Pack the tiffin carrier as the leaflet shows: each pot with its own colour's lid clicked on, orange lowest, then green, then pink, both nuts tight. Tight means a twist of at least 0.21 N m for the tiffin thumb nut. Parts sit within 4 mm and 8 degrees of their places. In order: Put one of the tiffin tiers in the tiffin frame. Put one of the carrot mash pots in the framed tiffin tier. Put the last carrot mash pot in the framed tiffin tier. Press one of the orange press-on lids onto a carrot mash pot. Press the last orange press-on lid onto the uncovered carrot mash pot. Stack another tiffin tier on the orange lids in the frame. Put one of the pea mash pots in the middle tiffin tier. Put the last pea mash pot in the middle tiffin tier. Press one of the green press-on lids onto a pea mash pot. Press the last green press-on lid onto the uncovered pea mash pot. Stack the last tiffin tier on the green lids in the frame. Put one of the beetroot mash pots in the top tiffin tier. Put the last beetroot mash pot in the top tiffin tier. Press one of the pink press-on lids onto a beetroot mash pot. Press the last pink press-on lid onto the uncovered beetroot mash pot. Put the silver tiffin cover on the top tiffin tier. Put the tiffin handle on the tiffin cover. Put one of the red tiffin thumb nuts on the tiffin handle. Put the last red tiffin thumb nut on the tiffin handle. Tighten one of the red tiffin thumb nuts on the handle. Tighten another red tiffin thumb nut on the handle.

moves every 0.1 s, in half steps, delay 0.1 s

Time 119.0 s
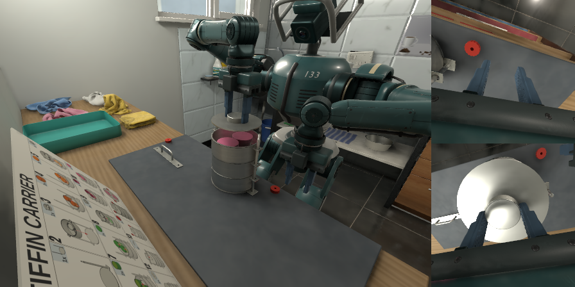C528 R516550384499600501566501425052e487495453 L558585359499600500573500431042e624522324

R500534502
hold
hold
hold
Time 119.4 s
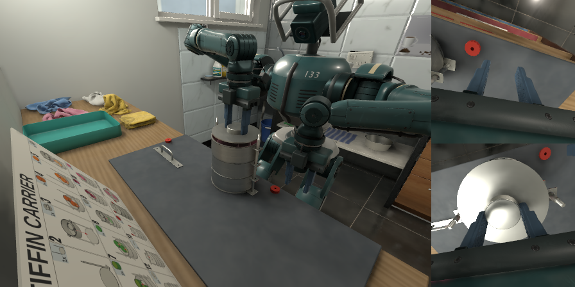C528 R516555385499600501566501425052e485497453 L558585359499600500573500431042e624522324

R500504498
R500510498502500498500
R500516500
R500516500
hold
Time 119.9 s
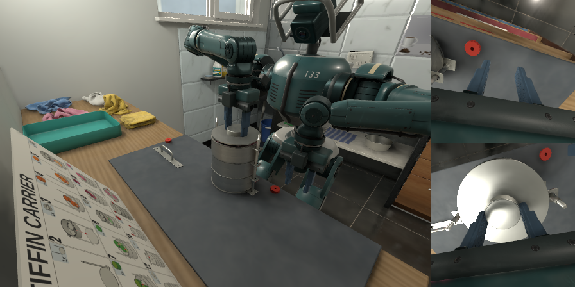C528 R516557384500600502566501425052e485498452 L558585359499600500573500431042e624522324

R500502500
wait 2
R500500500500500500515
R500500500500500500509
hold
